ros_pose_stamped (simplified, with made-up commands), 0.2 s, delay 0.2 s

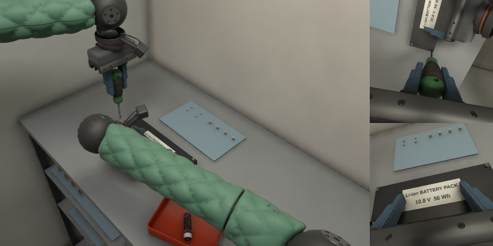R 826 -84 56, 61 -45 -65, -59 -80 0, 100. L 873 21 196, 0 0 -100, -83 55 0, 32. Base. Camera 208 -237 698, 74 8 -67, 14 -99 4
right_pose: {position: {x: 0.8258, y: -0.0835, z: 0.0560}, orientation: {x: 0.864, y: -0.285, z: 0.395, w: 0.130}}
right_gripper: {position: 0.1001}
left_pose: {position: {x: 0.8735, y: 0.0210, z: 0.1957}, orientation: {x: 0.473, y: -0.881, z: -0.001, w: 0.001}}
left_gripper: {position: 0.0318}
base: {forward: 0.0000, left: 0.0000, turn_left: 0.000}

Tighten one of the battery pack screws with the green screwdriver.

right_pose: {position: {x: 0.8259, y: -0.0841, z: 0.0505}, orientation: {x: 0.865, y: -0.286, z: 0.391, w: 0.128}}
left_pose: {position: {x: 0.8757, y: 0.0226, z: 0.1945}, orientation: {x: 0.810, y: -0.587, z: 0.000, w: 0.000}}
left_gripper: {position: 0.0003}
